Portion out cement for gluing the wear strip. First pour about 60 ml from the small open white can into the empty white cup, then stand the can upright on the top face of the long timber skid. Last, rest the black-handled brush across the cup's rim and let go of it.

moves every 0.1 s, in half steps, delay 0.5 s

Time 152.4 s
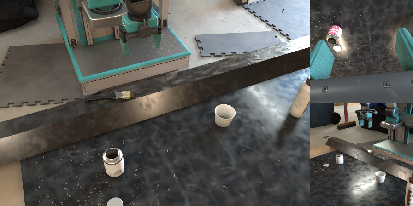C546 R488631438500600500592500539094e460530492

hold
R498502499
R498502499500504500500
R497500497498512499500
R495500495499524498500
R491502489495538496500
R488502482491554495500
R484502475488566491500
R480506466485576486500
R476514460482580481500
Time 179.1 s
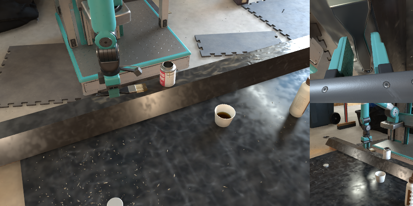C546 R464691449500600500527500404029e466564450

R635502469501478498500
R633502468501478498500
R631500470500478500500
R633500470498478499500
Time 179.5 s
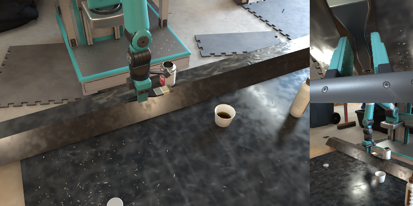C546 R492691442499600500542500409029e485565457

R628504471499478498500
R618510472501480498500
R602518474501482498500
R582526481499486498500
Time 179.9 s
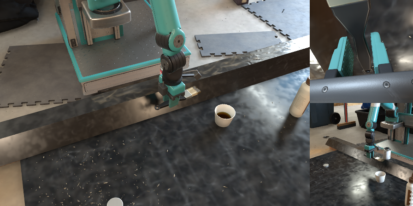C546 R521691436500600501556501417029e499572462

R558530487499490498500
R538530492498494499500
R519526493500496500500
R507520496
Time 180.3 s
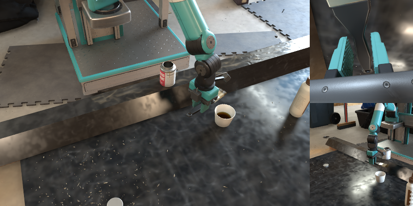C546 R547692430499600501568501427029e509585465

R501512498
hold
hold
hold
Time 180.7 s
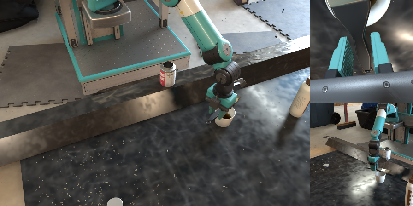C546 R559698428500600500573500432029e513597465

hold
hold
R497498503
hold
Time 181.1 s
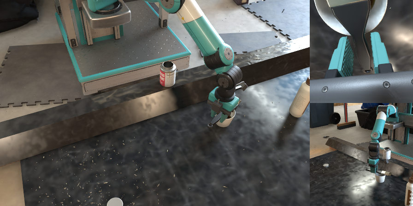C546 R560701427500600500574500432029e513598465

hold
hold
hold
hold
